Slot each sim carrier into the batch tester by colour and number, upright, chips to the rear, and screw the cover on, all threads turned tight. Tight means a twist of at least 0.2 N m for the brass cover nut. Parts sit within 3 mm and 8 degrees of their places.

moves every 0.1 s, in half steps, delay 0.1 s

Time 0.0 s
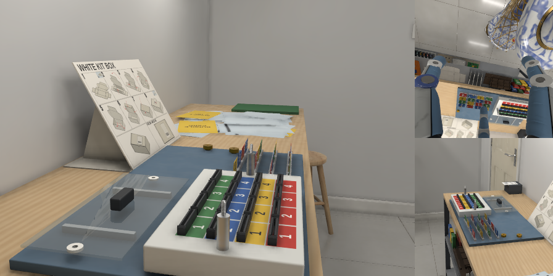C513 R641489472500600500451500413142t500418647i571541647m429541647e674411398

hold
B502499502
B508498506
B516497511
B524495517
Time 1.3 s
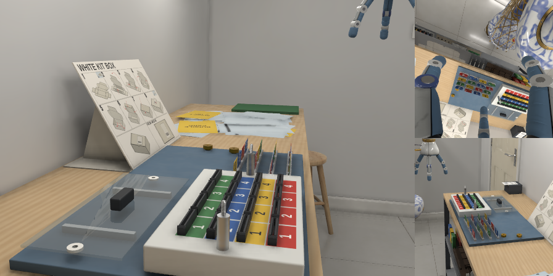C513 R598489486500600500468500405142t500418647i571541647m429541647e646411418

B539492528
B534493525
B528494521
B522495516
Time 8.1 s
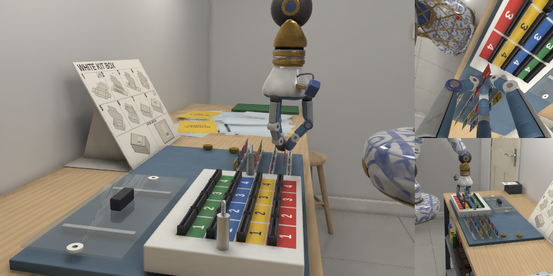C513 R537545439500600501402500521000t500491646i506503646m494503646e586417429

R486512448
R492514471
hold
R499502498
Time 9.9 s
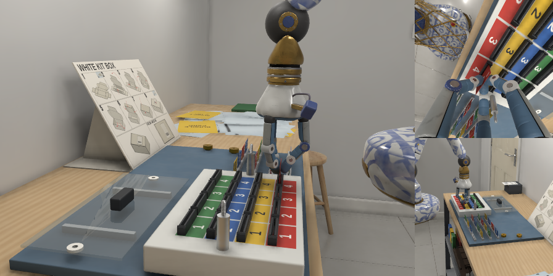C513 R532552426499600500402499522000t500491646i506503646m494503646e578421423

R500504500
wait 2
Rt500505498i493496496m507496496
R500502500t500500501i499500500m501500500
R500500500t500499500i501500500m499500500
Rt500498500i501501500m499501500
Rt500498499i502501499m498501499
Rt500498499i502501499m498501499
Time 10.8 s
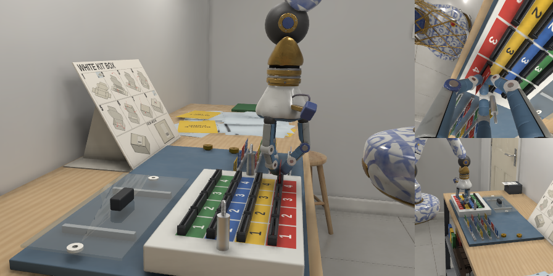C513 R532553426499600500402499521003t500489646i507504647m493504647e578421423

Rt500491500i509505500m491505500
R498496499t500489500i511506500m489506500
R499484502t500492501
R501470504
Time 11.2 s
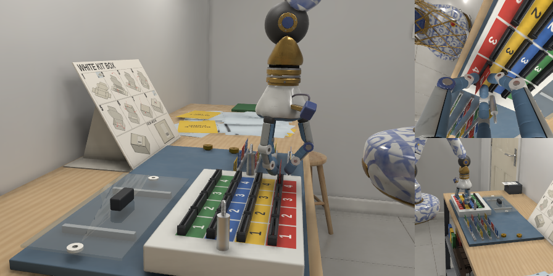C513 R532552426499600500402499521021t500480646i515509646m485509646e578421423

R505452518m497501501
R510440536
R519450562
R525470585i500500501
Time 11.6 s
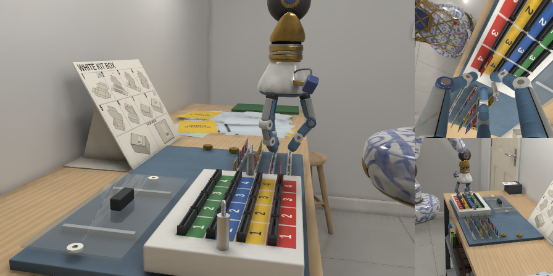C513 R534541432499600499402499521028t500478647i519511646m481511647e586417426

R529494598
R530512601
R530518603
R530520603
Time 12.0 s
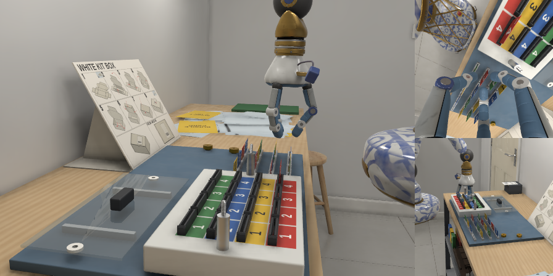C513 R540540454499600499402499521028t500478647i519511647m481511647e590415433

R530520603e476512532
R528520600
R528520600
R529526598
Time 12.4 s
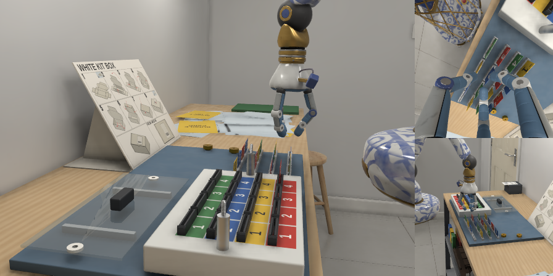C513 R546545477500600499402500521028t500478647i519511647m481511647e585418441

R524538587
R519546568
R511542541
R506530516
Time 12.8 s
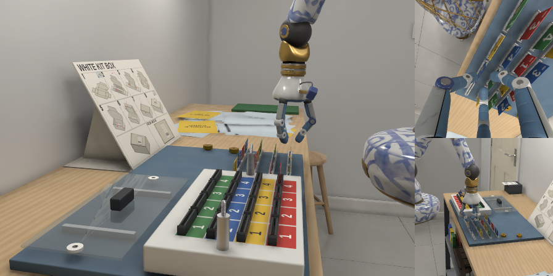C513 R551552493500600499402500521028t500478647i519511647m481511647e579424454

R501516502
hold
hold
hold
hold
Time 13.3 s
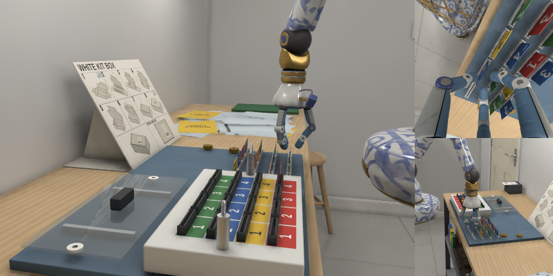C513 R552557495500600500402500521028t500478647i519511647m481511647e576426457

R500512500t500505500i495497500m505498500
R499524502
R499526502t500505500i495497500m505497500
R500518500t500505500i494497500m505497500
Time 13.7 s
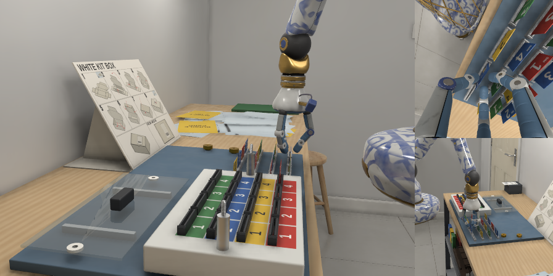C513 R552560496500600500402500521020t500482647i515509647m484509647e575428459

R501508498t500505500i495497500m505497500
R500502500t500505500i494497500m505497500
Rt500505500i494497499m506497499
Rt500505500i494497499m506497499
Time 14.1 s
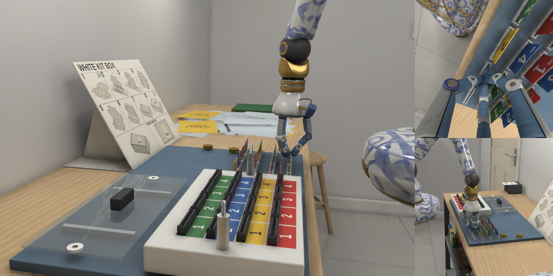C513 R552562496500600500402500521008t500488647i510506647m489506647e574429460

Rt500505500i495497500m505497500
R502498499t500500499i499499500m505497500
R502488499t500504498i496497497m504497497
R501472498t500508495i490494493m509494493
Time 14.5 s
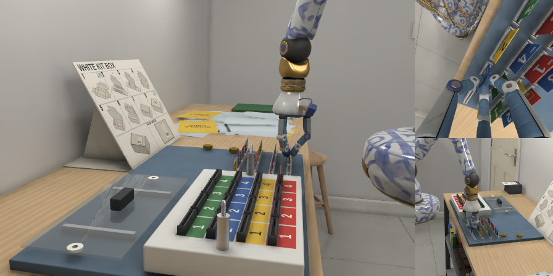C513 R552562495500600500402500521002t500490647i507504648m493504648e574429460

R497448495t500512494i486492490m513492490
R493426488500498500500t500512494
R490416472500492500500i486492491
R482416455500482500500
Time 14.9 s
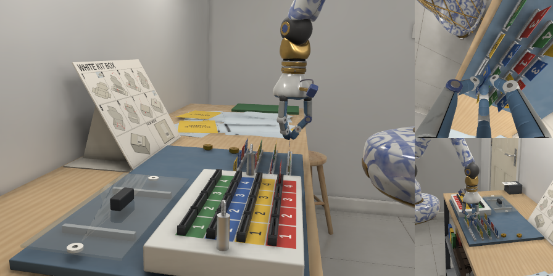C513 R551548493499600500402499520000t500492646i506504646m494504646e580423453

R473426438500468500500
R467442423501454498500
R463464414499438498500
R459480408498424499500
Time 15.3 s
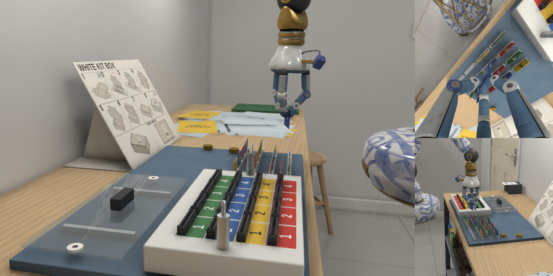C513 R545534478500600501400500491000t500492646i505504646m494504646e592416442

R457490406499414502500
R458496404499408502500
R460500404498408499500
R458500404498408499500
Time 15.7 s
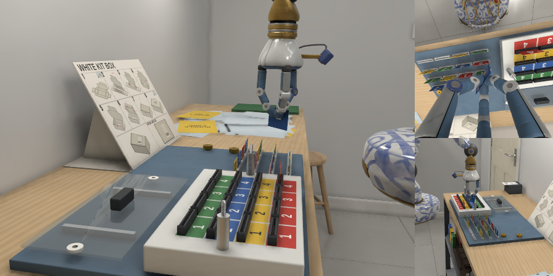C513 R537532460499600501421500438000t500492646i505504646m494504646e594414437

R458500404499406502500
R458500404499406502500
R457498406499408502500
R458500404498408501500
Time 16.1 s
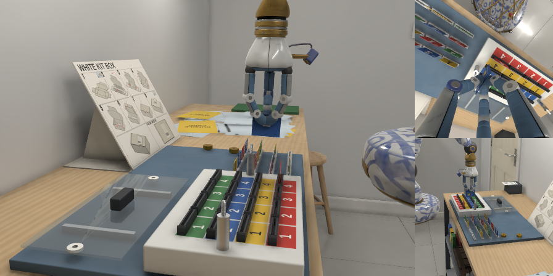C513 R526532435500600500491500400000t500492646i505504646m494504646e590416434

R458500404498408501500
R457498406499408502500e463516478
R458498404499408502500
R458500404499410502500
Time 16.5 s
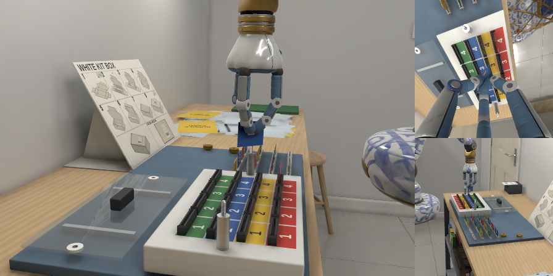C513 R518532416500600500551500414000t500492646i505504646m494504646e582419430

R459502406499420502500
R459506406498432501500
R459520408498446501500
R461534415499462502500
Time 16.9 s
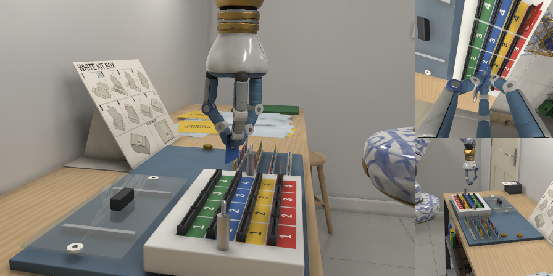C513 R508533392500600500593500464000t500492646i505504646m494504646e571425425

R470550434499478502500
R482558457498490501500
R491548481
R497532495
